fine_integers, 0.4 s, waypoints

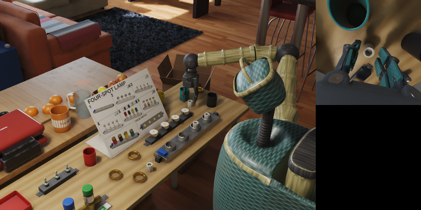R 668 -428 55, -1 -1 -100, -92 -38 1, 46. Base. Camera -328 1010 1120, 55 -64 -54, -76 -65 -1
66760,-42800,5457,26026,-17430,-16,4623,0,0,0

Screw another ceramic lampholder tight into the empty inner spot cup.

66695,-42757,4119,26035,-17446,-4,4624,-6,0,-2
